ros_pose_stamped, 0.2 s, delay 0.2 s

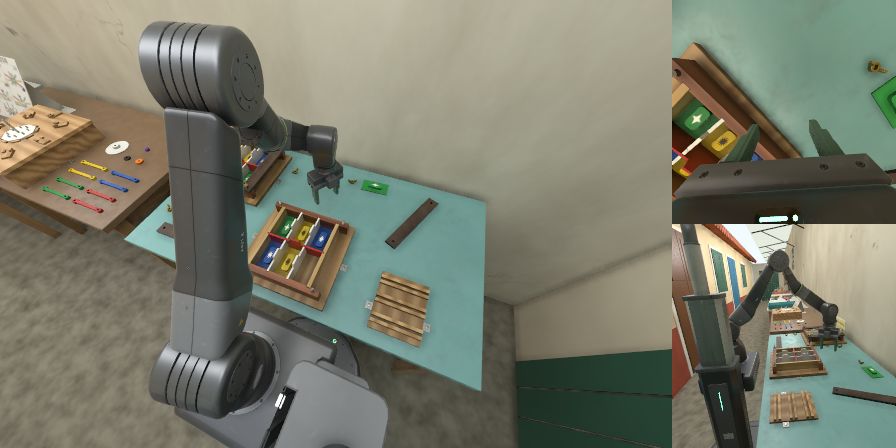R 84 -551 99, 0 1 -100, -55 -84 0, 71. Base. Head -68 56. Camera -144 -69 710, 21 -52 -83, -93 -37 0
pose: {position: {x: 0.0841, y: -0.5507, z: 0.0989}, orientation: {x: -0.958, y: 0.286, z: 0.002, w: 0.003}}
gripper: {position: 0.0709}
base: {forward: 0.0000, left: 0.0000, turn_left: 0.000}
head: {pan: -1.193, tilt: 0.979}

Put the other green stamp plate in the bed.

pose: {position: {x: 0.0196, y: -0.6410, z: 0.0890}, orientation: {x: -0.862, y: 0.507, z: 0.001, w: 0.001}}
head: {pan: -1.191, tilt: 0.978}
